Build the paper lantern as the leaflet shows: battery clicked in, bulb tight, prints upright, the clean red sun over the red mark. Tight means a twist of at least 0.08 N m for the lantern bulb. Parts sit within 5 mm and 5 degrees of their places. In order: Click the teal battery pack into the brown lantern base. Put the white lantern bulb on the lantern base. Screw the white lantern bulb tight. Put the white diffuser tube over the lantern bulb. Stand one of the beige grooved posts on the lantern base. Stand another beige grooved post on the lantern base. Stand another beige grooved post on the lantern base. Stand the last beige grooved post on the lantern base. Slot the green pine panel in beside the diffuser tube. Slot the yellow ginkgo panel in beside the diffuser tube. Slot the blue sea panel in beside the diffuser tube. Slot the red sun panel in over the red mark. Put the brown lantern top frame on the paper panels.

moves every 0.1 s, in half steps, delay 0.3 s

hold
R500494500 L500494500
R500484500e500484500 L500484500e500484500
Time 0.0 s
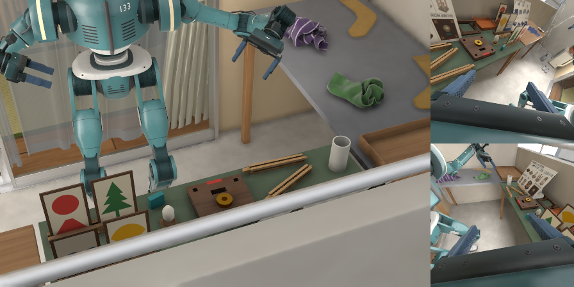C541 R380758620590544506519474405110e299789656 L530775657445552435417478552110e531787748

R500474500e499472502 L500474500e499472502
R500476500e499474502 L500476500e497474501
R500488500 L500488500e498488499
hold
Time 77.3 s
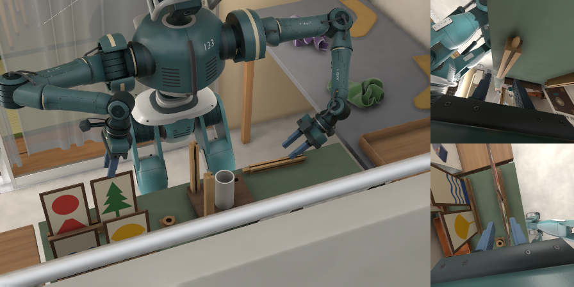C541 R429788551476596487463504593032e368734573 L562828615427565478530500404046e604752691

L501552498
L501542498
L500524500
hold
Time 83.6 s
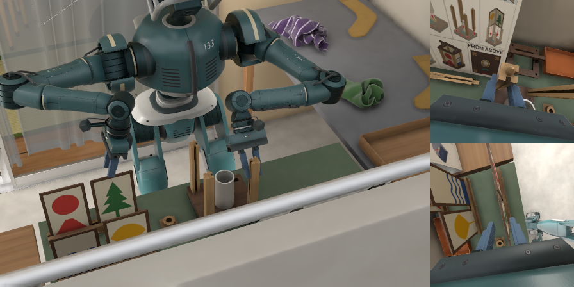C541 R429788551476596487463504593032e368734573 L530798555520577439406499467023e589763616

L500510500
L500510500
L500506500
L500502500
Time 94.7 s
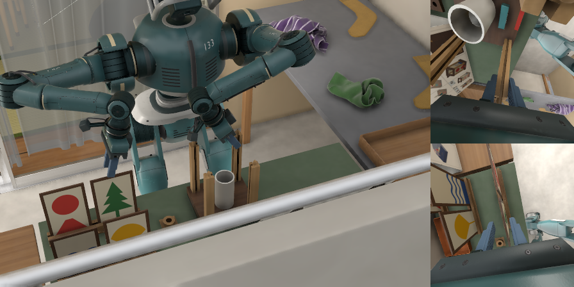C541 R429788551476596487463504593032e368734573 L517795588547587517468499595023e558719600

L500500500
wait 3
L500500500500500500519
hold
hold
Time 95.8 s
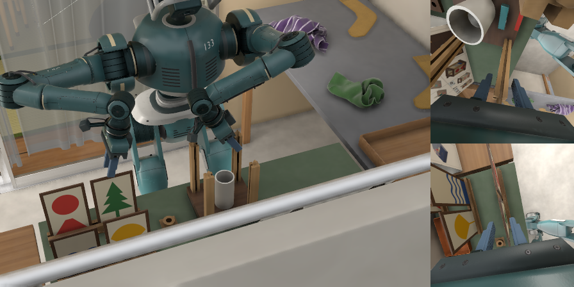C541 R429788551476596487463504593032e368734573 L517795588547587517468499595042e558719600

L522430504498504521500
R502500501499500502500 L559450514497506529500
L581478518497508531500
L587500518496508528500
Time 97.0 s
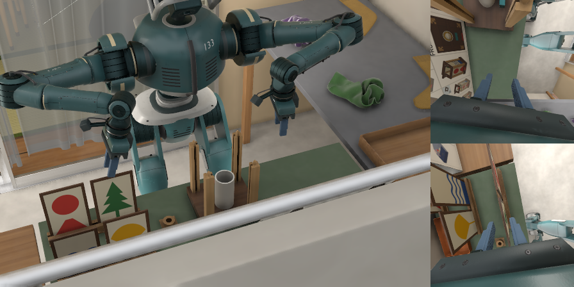C541 R429788551475596486463504593032e368734572 L554786594500600506483494598042e602729644

L587528514493510523500
L589526515495510524500
L589524515495510524500
L575518512495510519500
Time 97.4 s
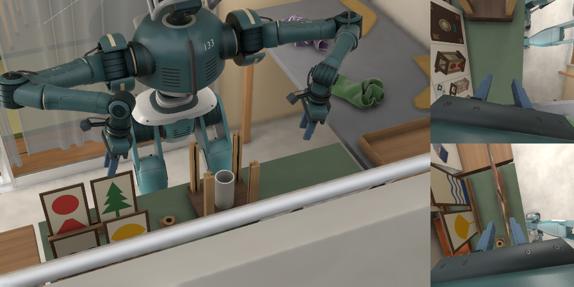C541 R429788551475596486463504593032e368734572 L573793597481598501491497600042e608740666

L540508507
hold
L498500499
hold
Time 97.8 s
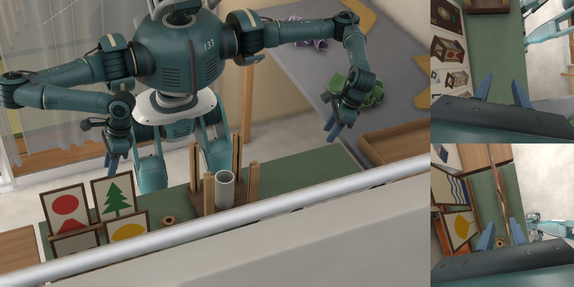C541 R429788551475596486463504593032e368734572 L590797600465594500498500600042e607745675

R500500500
R500502500
R497520501
R497544501503502499500
R499552502
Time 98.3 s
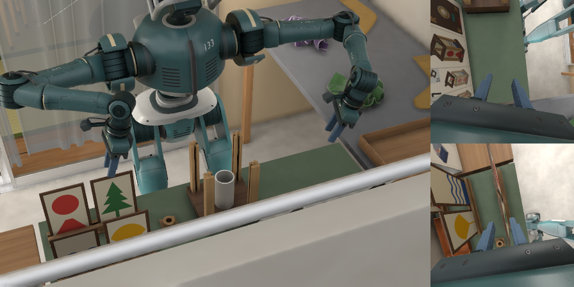C541 R429788551475596486463504593032e369734572 L591798600466594500498500600042e607746676

R500548500
R500530500
hold
hold
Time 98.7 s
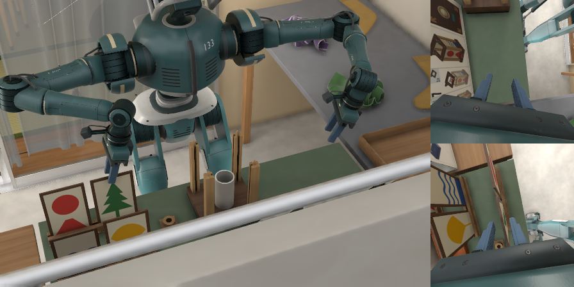C541 R429796551475596488464503593032e368736572 L590797600466594500498500600042e607746676

R500498500498500499468
hold
R500500500
hold
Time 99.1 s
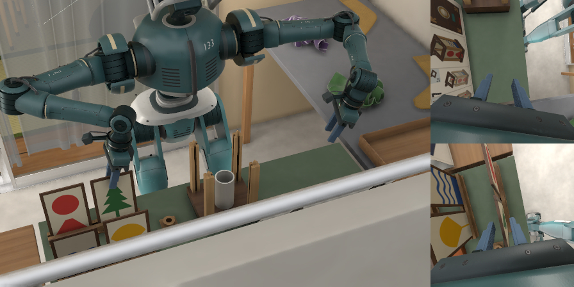C541 R429799551475596488464503593032e368738571 L590797600466594500498500600042e607746676

hold
hold
hold
hold
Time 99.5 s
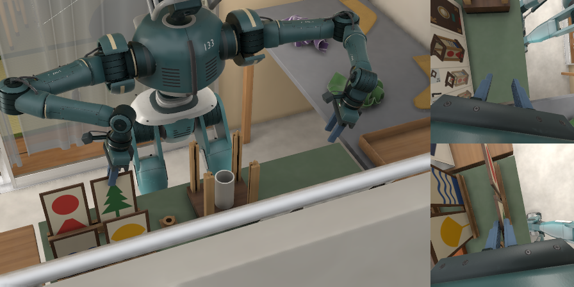C541 R429799551476596487464504593005e368738572 L590797600466594500498500600042e607746676

R500466500500494500500
R503436499500486500500
R505436498500474500500
R510452495497466501500e498482506
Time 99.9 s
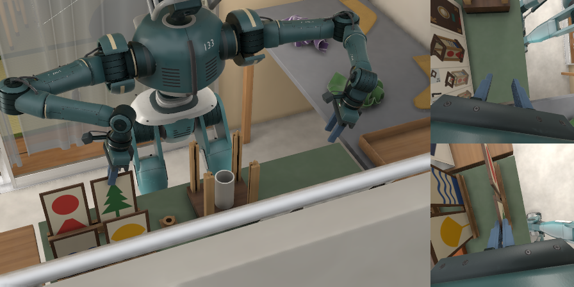C541 R429799551476596487463503593004e368738572 L590798600466594500498500600042e607746676

R516460493497464501500e504480501
R522460493498462499500e509480499
R526460493500464500500
R529460492497464501500
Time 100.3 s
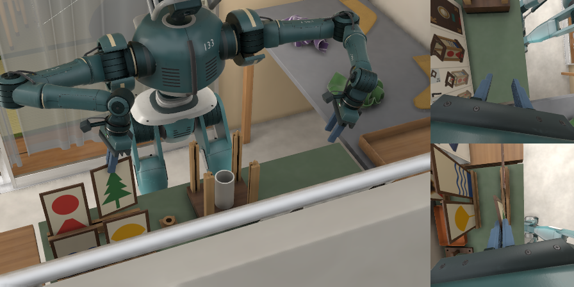C541 R430786550479596481445504584004e367734573 L590797600466594500498500600042e607746676

R533460491497464501500
R537460493500464500500
R541460492498464499500
R543460493497464501500
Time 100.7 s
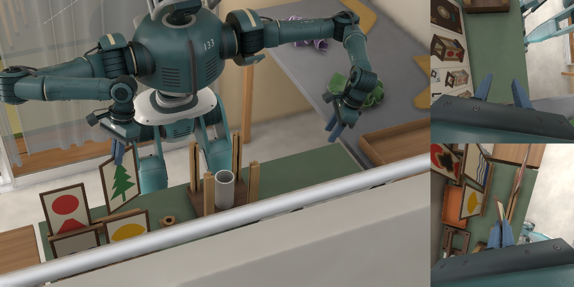C541 R436777549484595475424504565004e370730572 L590798600466594500498500600042e607745676

R545458494497464501500
R545460494500464500500
R547460495500462500500
R548460497497462501500e529472492
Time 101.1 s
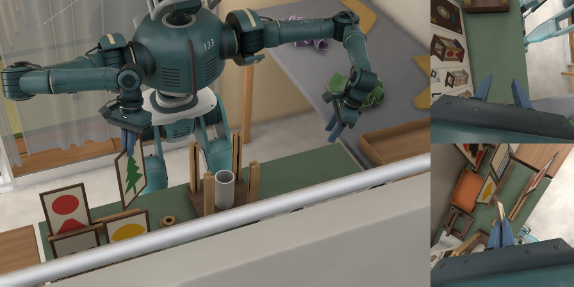C541 R446768547491595470409504541004e375725569 L590797600466594500498500600042e607745676

R550460498497464501500e531470493
R549460500499464502500
R549460500498464499500
R551462500498464499500
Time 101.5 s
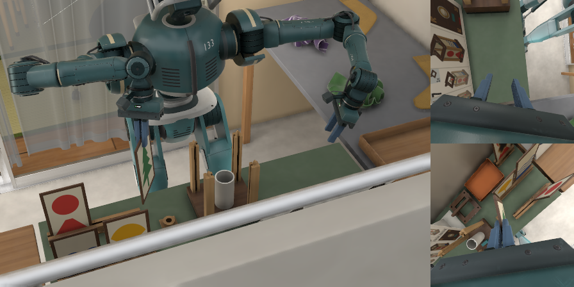C541 R456759546499595468401503514004e381720567 L590798600466594500498500600042e607746676

R551464500499464502500
R551464500499464502500
R552464503500464500500
R552466503498462499500
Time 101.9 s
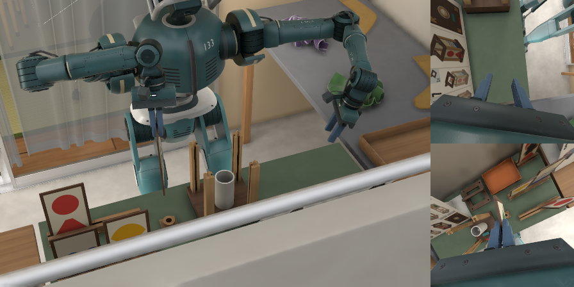C541 R468750546507595468401503486004e389715565 L590797600466594500498500600042e607745676

R552468503497462501500
R552470503499464502500
R551472502499464502500
R550472504500464500500e537486497
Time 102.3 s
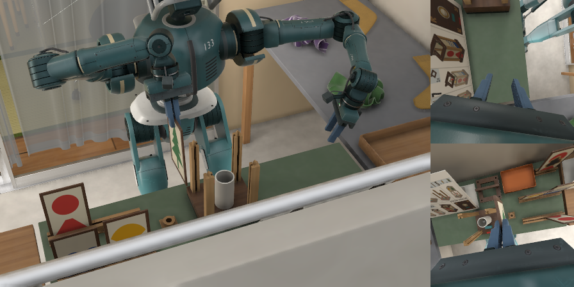C541 R479743547515595471409501459004e397711562 L590797600466594500498500600042e607745676

R549476506500464500500
R550478504497464501500
R548482503497464501500
R545486505500464500500
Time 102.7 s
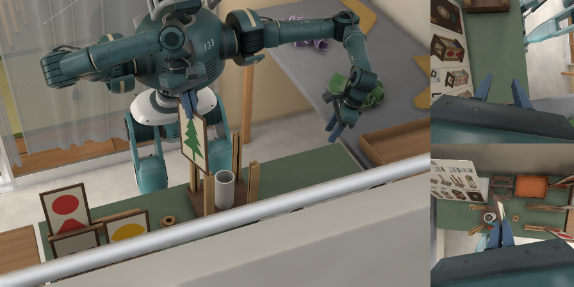C541 R490736548521595476424500435004e406709561 L590797600466594500498500600042e607745676

R543490506500464500500
R541492505499464502500
R537496504499464502500
R535498503500462500500
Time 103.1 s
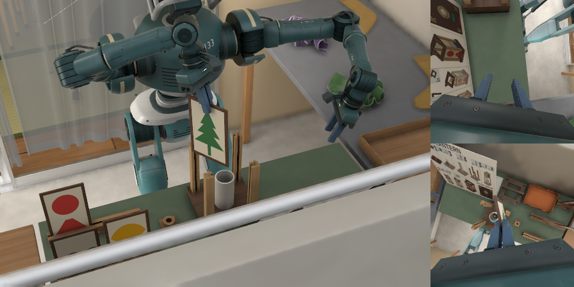C541 R501733549526595482445499417004e415708559 L590797600466594500498500600042e607745676

R531504503500464500500
R526506504499464502500
R524508505499464502500
R520512503502464501500
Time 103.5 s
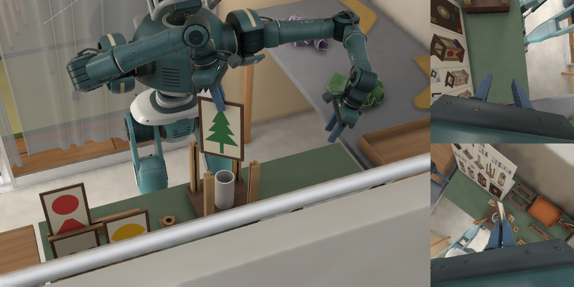C541 R509732550529595490470499404004e423709558 L590797600466594500498500600042e607745676

R518514503502464501500
R514516503500464500500
R509518504500464500500
R506518502501464503500
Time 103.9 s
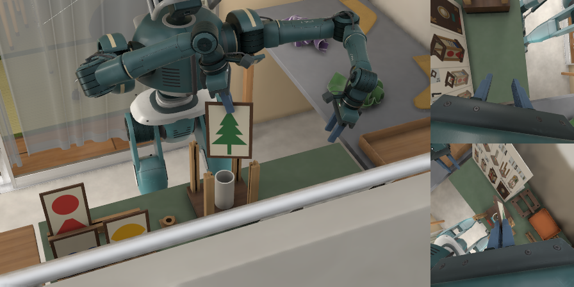C541 R514734551529596499498499400004e429712557 L590797600466594500498500600042e607745676

R504516501501470503500
R501512503500478500500
R499508502500486500500
R500504500500494500500
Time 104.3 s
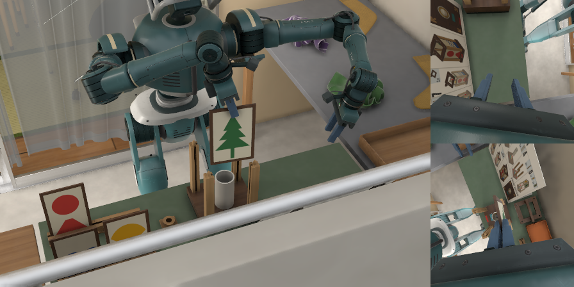C541 R516738552527596507525500403004e432716555 L590797600466594500498500600042e607745676

hold
hold
hold
hold
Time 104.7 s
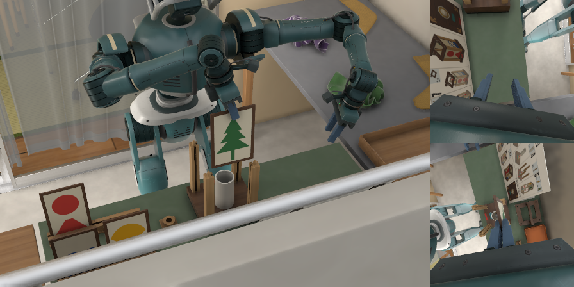C541 R516740552527596509534500406004e433718554 L590797600466594500498500600042e607745676

hold
R499504497501500503500
R499508497
R499514497
R499516497
R500516500
R500514500
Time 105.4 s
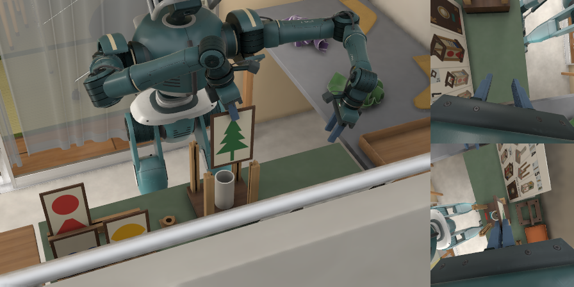C541 R516741552526596510534501406004e433718554 L590797600466594500498500600042e607745676

R500508500
hold
hold
R500500500
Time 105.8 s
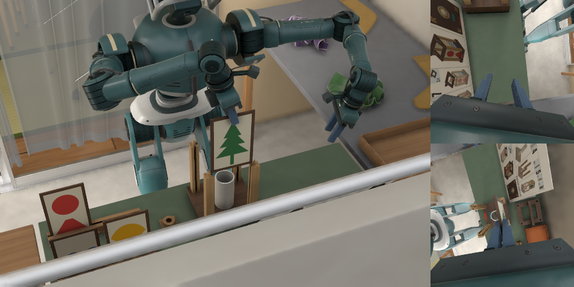C541 R516744551526596510534500406004e432720553 L590797600466594500498500600042e607745676

R500504500
R501506498
R501508498
R500508500
R500508500
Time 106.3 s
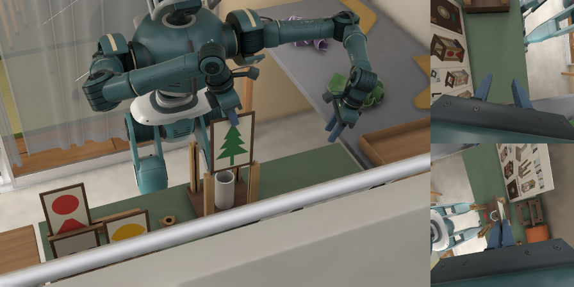C541 R516745551526596510534501406004e432721553 L590797600466594500498500600042e607745676

R500506500
R500504500
hold
hold
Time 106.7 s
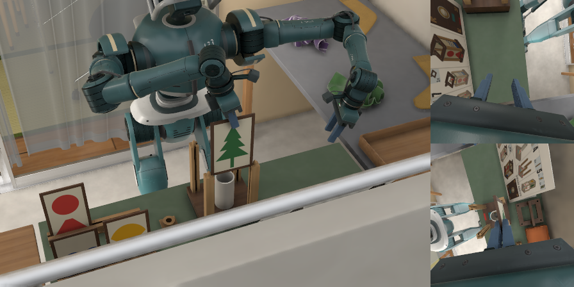C541 R516746551526596510534501406004e432721553 L590797600466594500498500600042e607745676

R500524500
R500548500e490518492
R501568498e485526490
R500578500
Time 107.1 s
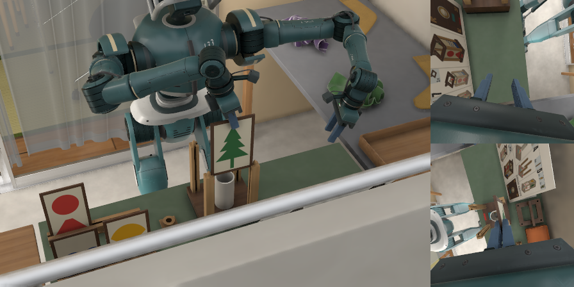C541 R516747551526596510534500406004e432722553 L590797600466594500498500600042e607745676

R500586500
R500586500499502502500
R498584499
R500584500500500500500
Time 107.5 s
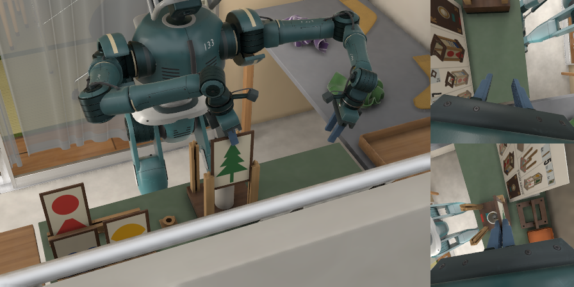C541 R516763551526596510534500406004e429728550 L590797600466594500498500600042e607745676

R500580500
R498576499
R500556500
R500534500
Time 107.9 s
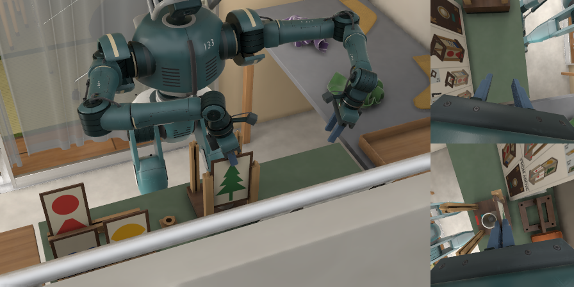C541 R516782551525596510533501406004e427737548 L590797600466594500498500600042e607745676

R500514500
R500504500
hold
hold
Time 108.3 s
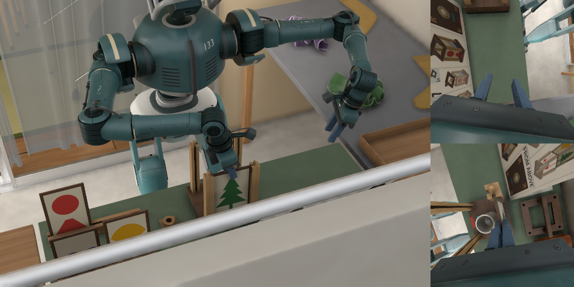C541 R516792551526596510533501406004e426743547 L590797600466594500498500600042e607745676

R500500500500500500518
hold
hold
hold
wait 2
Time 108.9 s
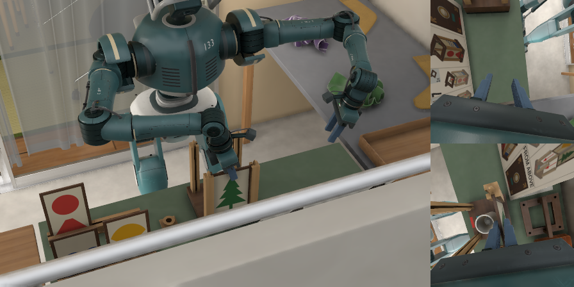C541 R516793551526596510533501406014e426743547 L590797600466594500498500600042e607745676

R494478498500498500500
R487438495498494499500
R465420486494492498510
R432434476494492498500
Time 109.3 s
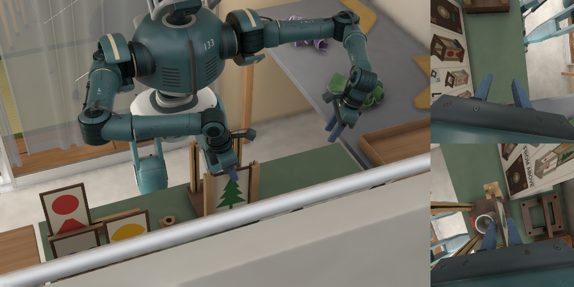C541 R516793551526596510533500406022e426743547 L590797600466594500498500600042e607745676

R411458464496494499500
R404478459499496497500e416496513
R402494454e412504518
R405506453501498498500
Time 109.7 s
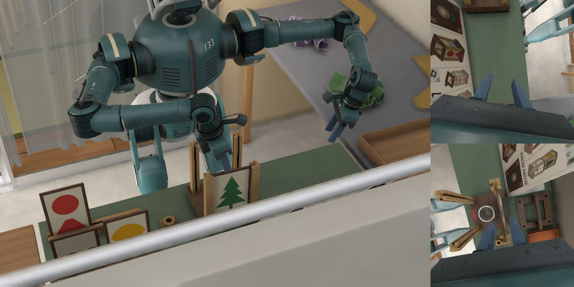C541 R508779548526596508538497408032e418738548 L591798600466594500498500600042e607745676

R404516448
R409522448
R409526446501500498500
R409528448
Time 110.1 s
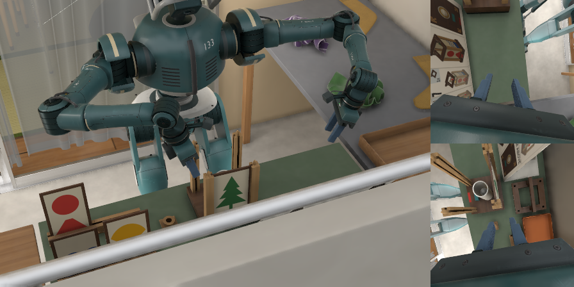C541 R486776538528596508540496408032e399739552 L590797600466594500498500600042e607745676

R409528448501502498500
R411526447501504496500
R418524451503504497500
R433520462503504499500
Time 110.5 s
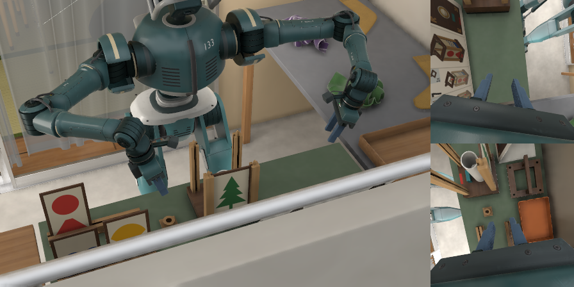C541 R466782526529595508540496409032e385744558 L590797600466594500498500600042e607745676

R456514475503504499500e488498510
R483506489
R497500497
hold
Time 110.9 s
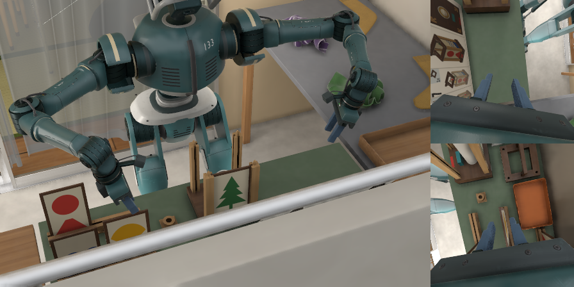C541 R448787516532594509537497407032e377747562 L590797600466594500498500600042e607745676

hold
hold
R499526504497500501500
R496550505497502501500
R497554503
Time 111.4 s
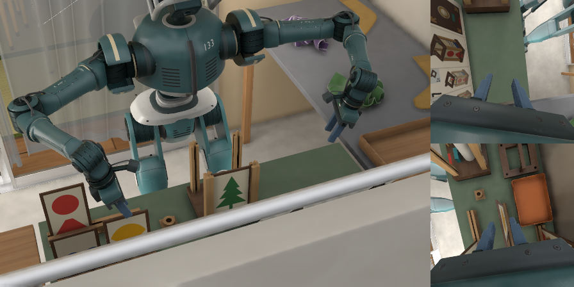C541 R446788514532594510537497407032e377747563 L590797600466594500498500600042e607746676

R500544500
R500528500
hold
hold
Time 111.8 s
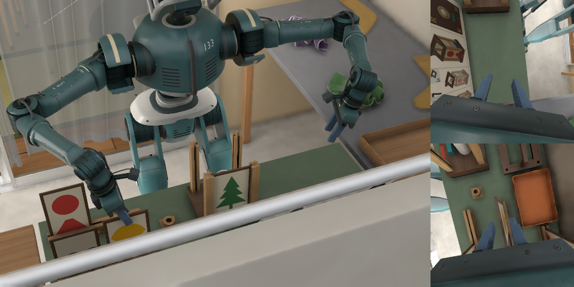C541 R446797515532595508536496407032e375749564 L590797600466594500498500600042e607746676

R500498500500500500468
hold
hold
hold
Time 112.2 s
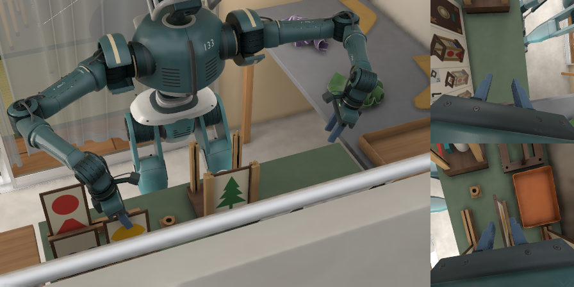C541 R446799515532595508536496407032e375750564 L590797600466594500498500600042e607746676

hold
hold
hold
hold
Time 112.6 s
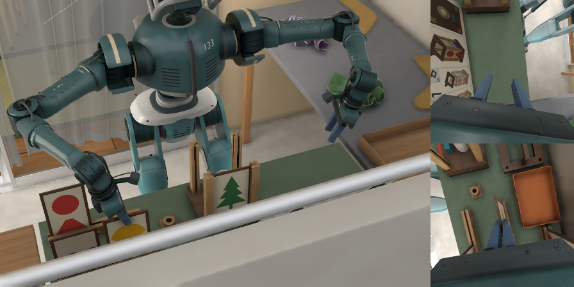C541 R446799515532595508536496407004e375750564 L590797600466594500498500600042e607746676

R502456501500506500500
R503414503499512502500
R509398514497522501500
R518404526499530502500
R523412535499532502500
